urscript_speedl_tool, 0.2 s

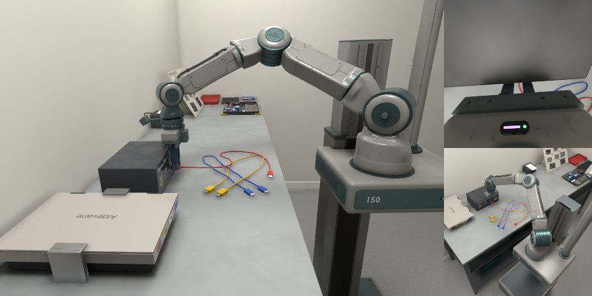R -155 349 859, 1 100 -1, 6 1 100, 16. Base. Camera 398, -1 33 95, 100 3 0

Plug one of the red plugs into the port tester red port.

speedl(in_tool([0.054, 0.000, -0.002, 0.00, 0.00, 0.00]), a=5)
rq_move(255)
set_base([0.000, 0.000, 0.00])
